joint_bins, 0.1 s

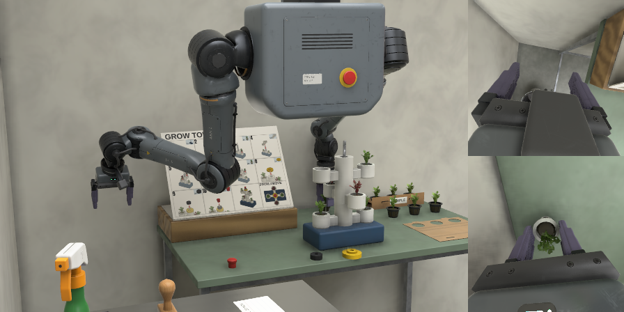R joints 74 25 -124 46 -49 15 21, 575 -340 40, 0 0 -100, -98 -18 0, 46. L joints 15 -11 38 104 56 -88 -96, 448 460 151, 43 0 -90, 0 -100 0, 94. Torso joints 558. Base. Camera -1402 675 624, 93 -31 -18, -32 -95 -2

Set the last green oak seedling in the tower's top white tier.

138 136 129 145 123 123 124 125 128 128 128 128 128 128 128 255 128 128 128 128
